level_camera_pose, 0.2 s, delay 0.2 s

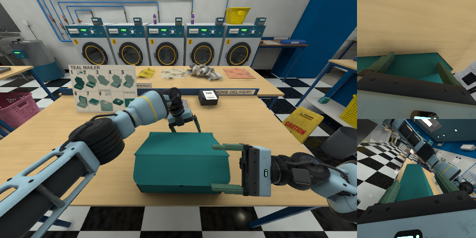R 99 299 145, -100 2 5, 3 -72 69, 91. L 47 458 399, 39 89 -24, 91 -41 -2, 110. Base. Head 0 42. Camera 513, 0 67 74, 100 0 0
R525575286400502505503428569091 L512614350539589476591459498110 B500500500 E500500

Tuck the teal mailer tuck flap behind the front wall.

R525577288400502505503428569091
